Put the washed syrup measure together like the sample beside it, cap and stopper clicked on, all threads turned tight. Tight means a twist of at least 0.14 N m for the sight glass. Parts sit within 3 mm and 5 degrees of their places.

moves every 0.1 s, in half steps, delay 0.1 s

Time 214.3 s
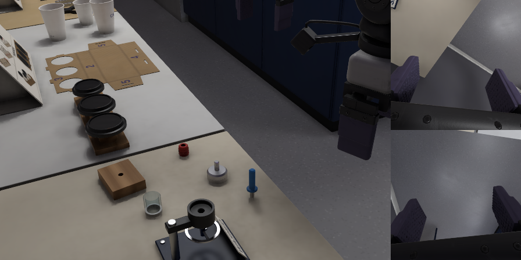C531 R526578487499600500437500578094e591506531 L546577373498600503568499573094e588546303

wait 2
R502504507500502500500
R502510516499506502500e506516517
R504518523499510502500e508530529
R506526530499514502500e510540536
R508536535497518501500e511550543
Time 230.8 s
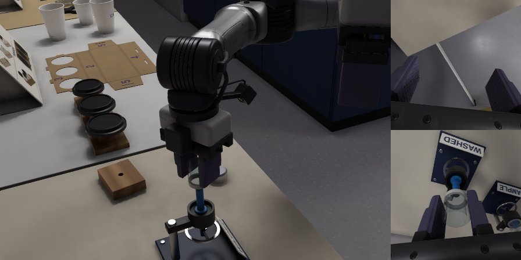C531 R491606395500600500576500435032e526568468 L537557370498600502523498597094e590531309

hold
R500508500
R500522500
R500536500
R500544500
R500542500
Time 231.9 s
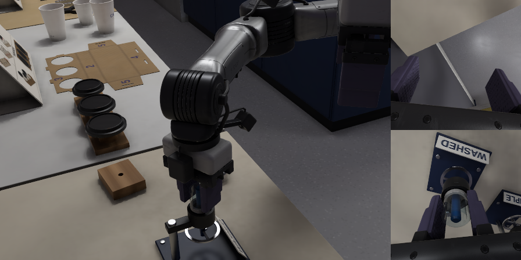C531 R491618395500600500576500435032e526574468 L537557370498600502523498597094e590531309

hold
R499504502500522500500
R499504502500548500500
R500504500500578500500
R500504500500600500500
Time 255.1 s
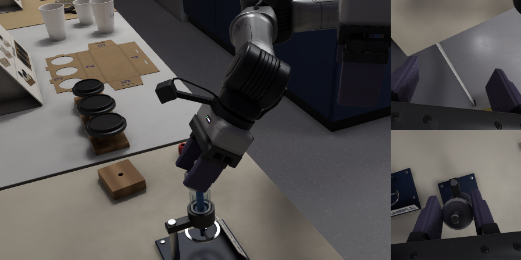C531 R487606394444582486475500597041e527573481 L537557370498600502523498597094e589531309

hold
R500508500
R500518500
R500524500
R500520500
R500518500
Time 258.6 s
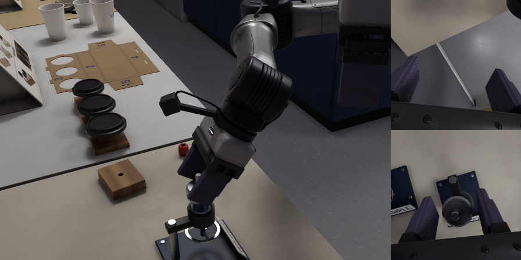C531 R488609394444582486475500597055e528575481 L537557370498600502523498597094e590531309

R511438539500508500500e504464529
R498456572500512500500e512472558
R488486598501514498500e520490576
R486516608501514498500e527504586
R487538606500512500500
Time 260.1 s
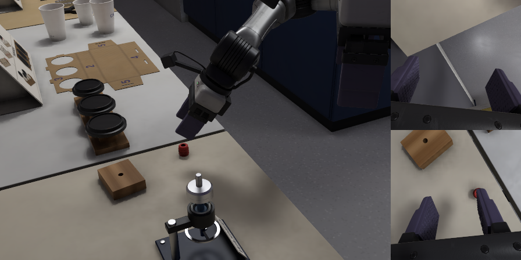C531 R482622461442581501500500600055e552575530 L537557370498600502523498597094e590532309

R495518535500504500500
R496510520
R499504508
hold
hold
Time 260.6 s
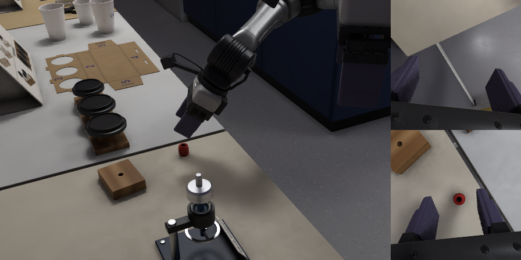C531 R481626469442581502503500600055e556576533 L537557370498600502523498597094e590532309

R496520500500500500487
R491538501
R487554499
R486556499
R487550499
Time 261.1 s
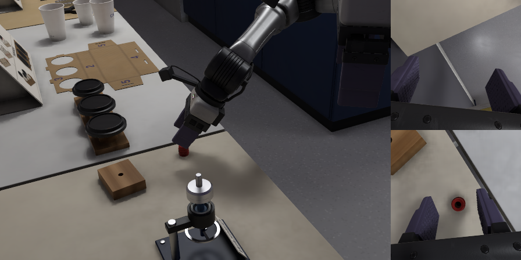C531 R479636469442582502503500600047e554579531 L537557370498600502523498597094e590532309

R491536501
R496518500
hold
R500500500
hold
R500500500499500502460
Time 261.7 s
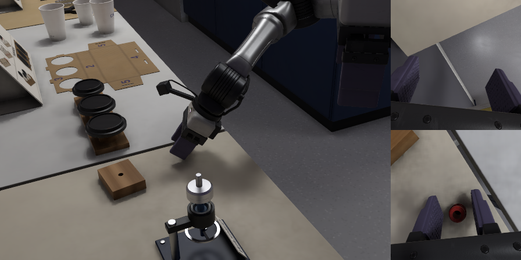C531 R478641469442581502503500600042e553581530 L537557370498600502523498597094e590532309

R500500500499500502460
R500500500500500500460
hold
hold
R500500500500500500467
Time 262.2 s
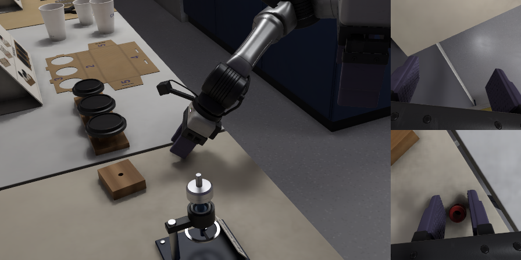C531 R478641469442581502503500600024e553581530 L537557370498600502523498597094e590532309

hold
hold
R500496500
R501480496
R502460488
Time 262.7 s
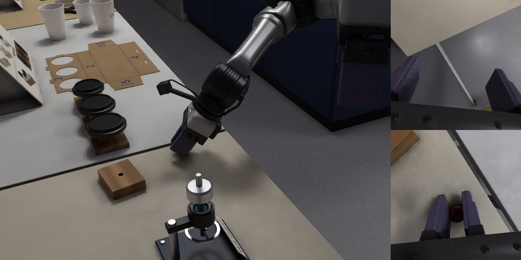C531 R478641469442581502503500600020e553581530 L537557370498600502523498597094e590532309

R503446465500496500500e488482491
R506442436500492500500e476484478
R510440414501490498500e465490463
R513436400501488498500e461490457
R512434397500488500500e458486449
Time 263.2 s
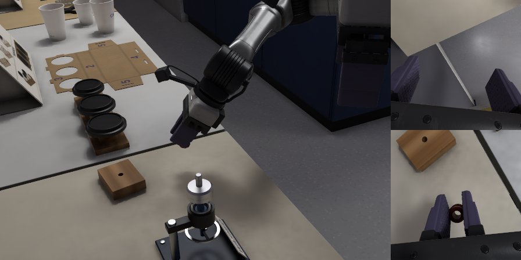C531 R479626455442582498497500600020e549578526 L537557370498600502523498597094e589531309

R512434397500486500500e456484442
R512434397500488500500
R514434398500488500500
R514434398500488500500
R512438397500488500500
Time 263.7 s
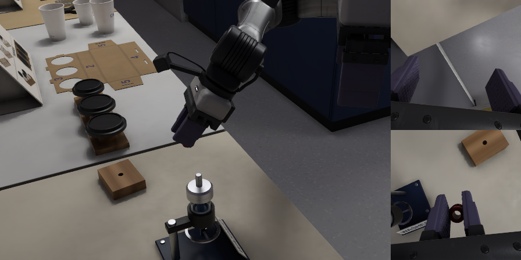C531 R483607425443582491485500599020e536573507 L537557370498600502523498597094e589531309

R513442396500488500500e463474417
R513450394500488500500e468470417
R513468400499490502500
R512488413497494501500
R509506437
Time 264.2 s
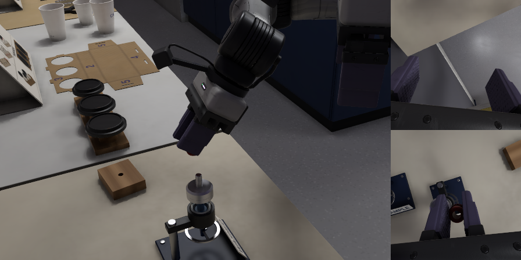C531 R486597399443581486476500597020e528568485 L537557370498600502523498597094e590532309

R506516464500498500500
R502514484
hold
hold
hold
R499508502
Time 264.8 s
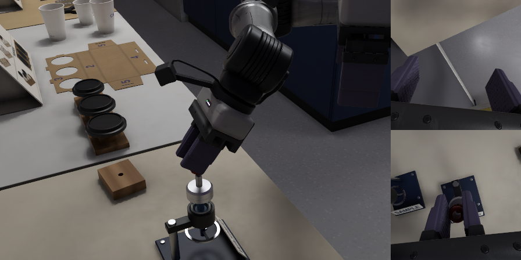C531 R487599394443581485475500597020e527569481 L537557370498600502523498597094e590532309

R499514502
R500516500
R500514500
R500510500
hold
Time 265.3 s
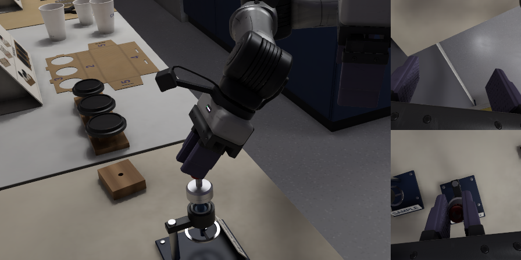C531 R487601394443581485475500597020e527571481 L537557370498600502523498597094e590532309

hold
R502504501
R502500501
R500498500
hold
R500504500
R500508500
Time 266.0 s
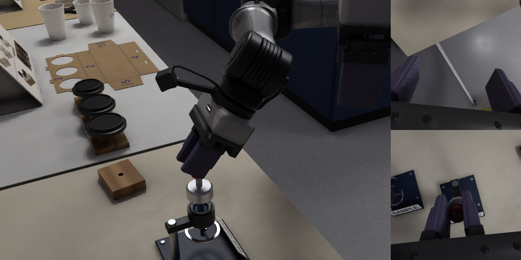C531 R487601394443581485475500597020e527571481 L537557370498600502523498597094e590532309

R500508500
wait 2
R500504500
R502500501
R502498501
R500498500
R500502500
R500508500
hold
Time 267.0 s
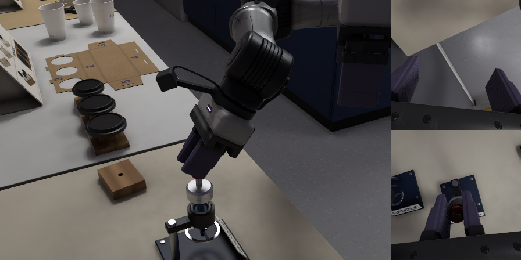C531 R487601394443581485475500597020e527571481 L537557370498600502523498597094e590532309

hold
hold
R500514500
R500530500
R500536500
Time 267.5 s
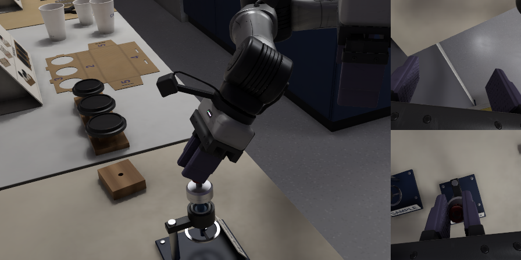C531 R487604394444581485475500597020e527572481 L537557370498600502523498597094e590532309

R500530500
R502522501
R499516502
hold
hold
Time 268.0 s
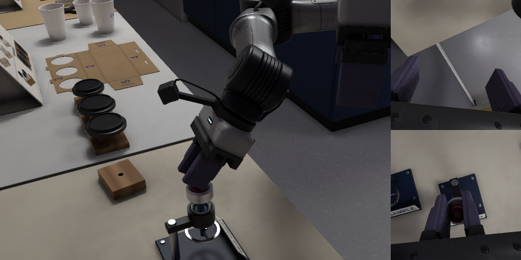C531 R487606394443581485475500597020e527574481 L537557370498600502523498597094e590532309

R500514500
hold
hold
R499506502
R500498500
R500496500
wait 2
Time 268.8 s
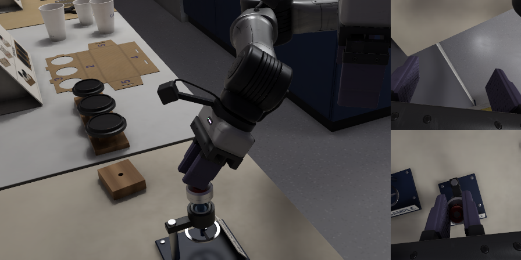C531 R487606394443581485475500597020e527574481 L537557370498600502523498597094e590532309

hold
hold
R500500500
R500504500
hold
hold
R499504502500500500536
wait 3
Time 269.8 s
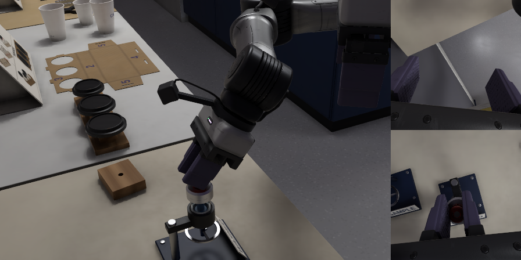C531 R487606394443581485475500597024e527574481 L537557370498600502523498597094e590532309

R500502500
hold
hold
hold
R503492499
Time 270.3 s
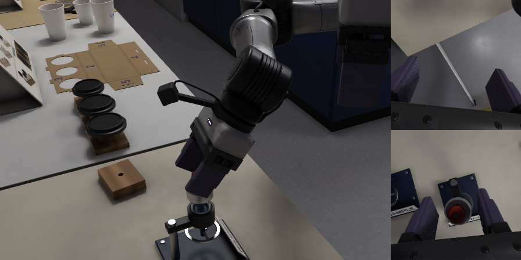C531 R487607394443581485475500597056e527574481 L537557370498600502523498597094e590532309

R508476501
R514458503e500474506
R519444507e500466506
R521438506e500464506
R521438506
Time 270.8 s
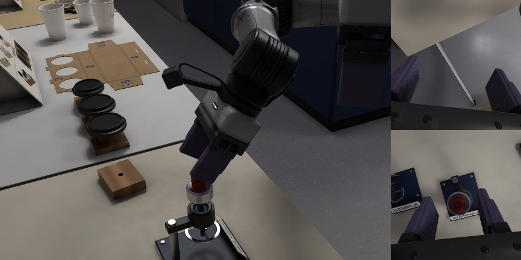C531 R490597395443581485475500597056e527568482 L537557370498600502523498597094e589531309

R518446505
R514456503
R510474502
R504488501
hold
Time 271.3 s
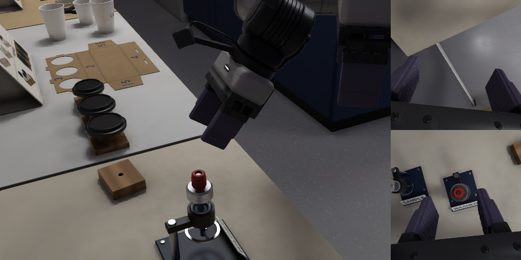C531 R494586396443581485475500597056e527563483 L537557370498600502523498597094e590531309

hold
R500500500
hold
hold
hold
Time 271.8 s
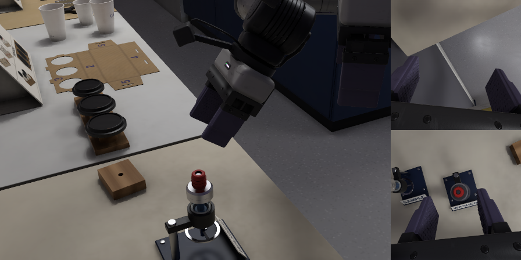C531 R494586396443581485475500597056e527563483 L537557370498600502523498597094e590531309

hold
hold
hold
hold
hold
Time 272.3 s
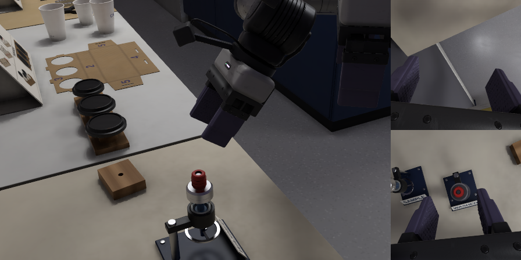C531 R494586396443581485475500597056e527563483 L537557370498600502523498597094e590531309

done
